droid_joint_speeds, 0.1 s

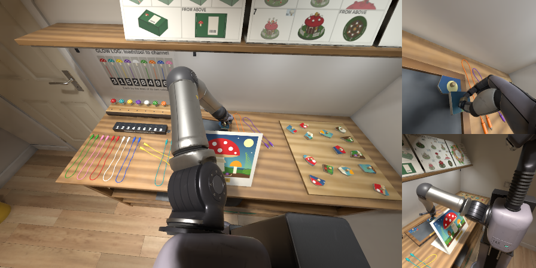R joints 141 62 -80 93 -17 -1 77, -44 -640 63, 1 1 -100, -75 -66 -1, 1, tips 13 30 104, 13 51 105, 6 38 54, -8 35 49. Torso joints 835. Base. Head -85 52. Camera 56 -78 681, 5 -61 -79, -100 -9 0

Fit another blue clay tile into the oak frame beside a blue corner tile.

[-0.15, 0.07, 0.12, -0.04, 0.02, 0.04, 0.03, 0.99, 0.000, 0.000, 0.000, 0.000, 0.000, 0.000, 0.000, 0.000, 0.000, 0.000, 0.000, 0.000, 0.000, 0.000, 0.000, 0.00, 0.00, 0.00]
